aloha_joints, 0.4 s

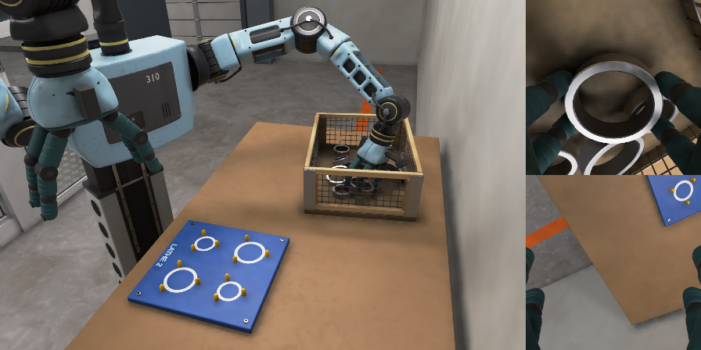R joints 144 36 -126 75 -51 102 119, 492 -254 395, 0 0 -100, 0 100 0, 112, tips 19 -66 131, 19 66 131, -19 66 131, -19 -66 131. L joints -62 128 23 76 -43 66 -101, 457 412 43, -19 -22 -96, -8 -97 24, 57, tips 19 37 131, 19 -36 131, -19 -36 131, -19 36 131. Torso joints 731. Base. Camera 926 -385 633, -63 58 -52, 70 71 -6
[-1.084, 2.226, 0.404, 1.319, -0.749, 1.151, -1.757, 0.51, 0.019, 0.037, 0.131, 0.019, -0.036, 0.131, -0.019, -0.036, 0.131, -0.019, 0.036, 0.131, 2.512, 0.634, -2.203, 1.317, -0.886, 1.772, 2.082, 1.00, 0.019, -0.066, 0.131, 0.019, 0.066, 0.131, -0.019, 0.066, 0.131, -0.019, -0.066, 0.131, 0.731, 0.000, 0.000, 0.000]

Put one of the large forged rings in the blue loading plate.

[-1.013, 2.216, 0.388, 1.340, -0.766, 1.189, -1.739, 0.36, 0.018, 0.008, 0.123, 0.019, 0.008, 0.114, -0.019, 0.008, 0.114, -0.019, -0.007, 0.114, 2.513, 0.636, -2.203, 1.320, -0.886, 1.772, 2.083, 1.00, 0.019, -0.066, 0.131, 0.019, 0.066, 0.131, -0.019, 0.066, 0.131, -0.019, -0.066, 0.131, 0.731, 0.000, 0.000, 0.000]
